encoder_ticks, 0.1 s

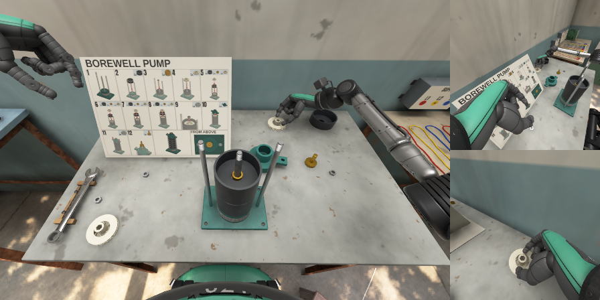R joints 53 36 -36 61 86 -59 -5, 636 -214 39, -14 53 -84, 97 26 1, 20, tips 15 22 124, 15 71 126, 6 44 74, -10 40 66, -21 39 59. L joints 71 85 -44 103 130 -80 -2, 405 288 309, -32 -45 -84, -82 57 1, 16, tips 15 -25 124, 15 -70 126, 6 -43 73, -10 -40 66, -21 -39 59. Torso joints 266. Base. Head 0 45. Camera 124 0 474, 63 0 -78, 0 -100 0
2652,2459,1635,2747,3023,1377,1989,20,15,22,124,15,71,126,6,44,74,-10,40,66,-21,39,59,2854,3020,1546,3226,3530,1137,2027,16,15,-25,124,15,-70,126,6,-43,73,-10,-40,66,-21,-39,59,266,0,0,2048,2049,2560

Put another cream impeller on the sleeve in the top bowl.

2657,2447,1634,2726,3025,1376,1967,20,15,22,124,15,71,126,6,44,74,-10,40,66,-21,39,59,2854,3020,1546,3225,3530,1137,2027,16,15,-25,124,15,-69,126,6,-43,74,-10,-40,66,-21,-40,59,266,0,0,2048,2048,2559
